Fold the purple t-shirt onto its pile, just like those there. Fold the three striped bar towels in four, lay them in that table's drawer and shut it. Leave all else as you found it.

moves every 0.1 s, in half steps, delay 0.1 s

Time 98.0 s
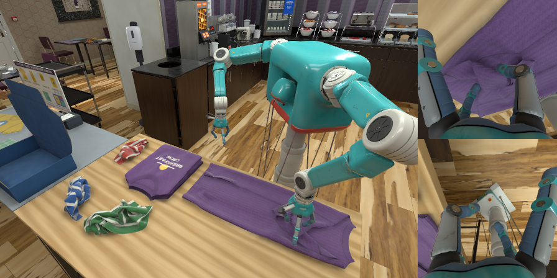C533 R513680524500600500598500521039t500474623i597500608m500527623r405500610e518581580 L578681371500600500409500541044t500528623i596500608m500472623r407500611e598565341

L506504483
hold
hold
hold
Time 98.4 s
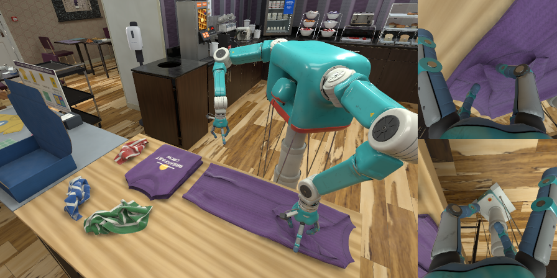C533 R513680524500600500598500522039t500474623i597500608m500527623r405500610e518582580 L579682368501600500411500546044t500528623i596500608m500472623r407500611e598565341

hold
hold
L500498502
hold
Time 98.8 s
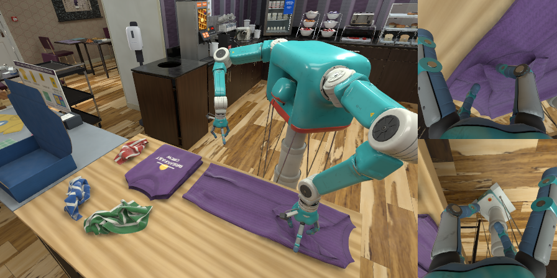C533 R513680524500600500598500522039t500474623i597500608m500527623r405500610e518582580 L579682368500600500411500546044t500528623i596500608m500472623r407500611e598565341

hold
hold
L504504501
L505510503500500502500
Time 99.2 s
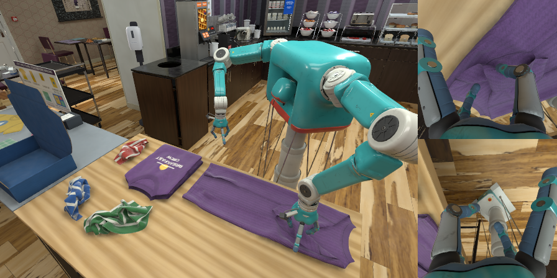C533 R513680524500600500598500522039t500474623i597500608m500527623r405500610e518582580 L578682368500600500411500546044t500528623i596500608m500472623r407500611e598565341

L505514503
L505514503
L505512503
L503510503
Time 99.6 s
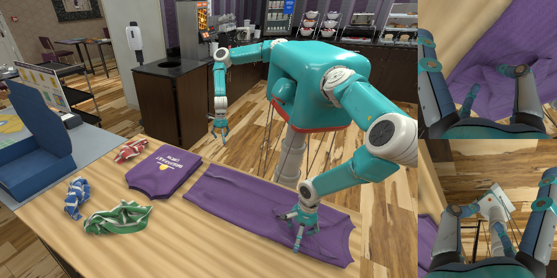C533 R513680524500600500598500522039t500474623i597500608m500527623r405500610e518582580 L579686369500600500411500546044t500528623i596500608m500471623r407500611e597568341

L503506503
hold
hold
hold
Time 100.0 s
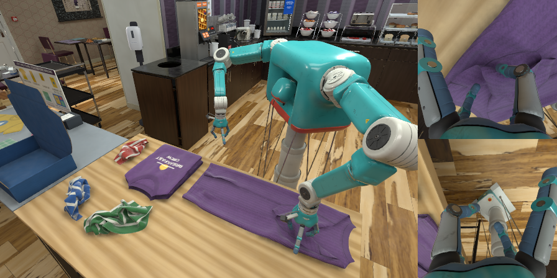C533 R513680524500600500598500522039t500474623i597500608m500527623r405500610e518582580 L580687369500600500411500546044t500528623i596500608m500472623r407500611e597569341

L503494503498494500500
L507492506498484500500
L510490508500474500500
L512488511500470500500
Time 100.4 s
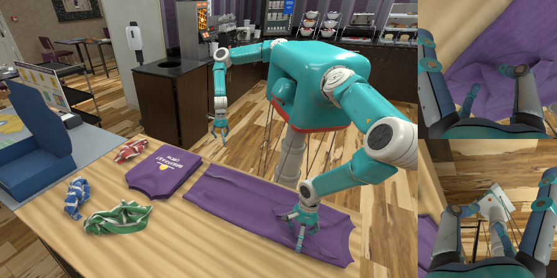C533 R513680524500600500598500522039t500474623i597500608m500527623r405500610e518582580 L581686370500600500407500536044t500528623i596500608m500472623r407500611e598569340

L512488513500468500500
L513490513500468500500
L513492513500468500500
L513492513500468500500
